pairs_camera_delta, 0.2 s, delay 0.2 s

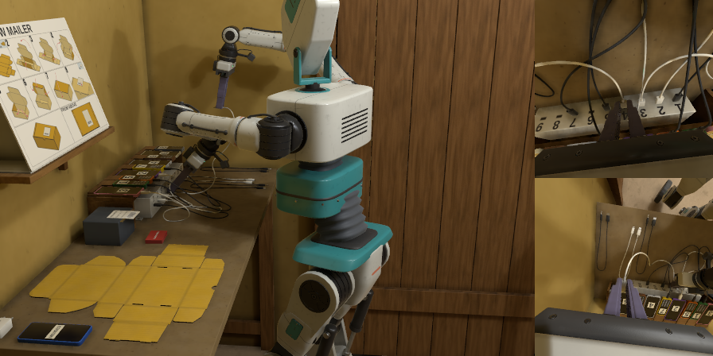R -176 -272 2205, -18 93 32, -13 31 -94, 11. L -326 36 2040, -63 71 32, -13 31 -94, 15. Base. Camera 703, -2 -95 -31

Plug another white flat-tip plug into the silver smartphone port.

R: position x=+0 y=+0 z=+0 grip=-11 | L: position x=-9 y=+0 z=-1 rotation rx=+0.1 ry=-0.7 rz=+1.0 grip=-15 | base forward=+0 left=+0 turn_left=+0.0
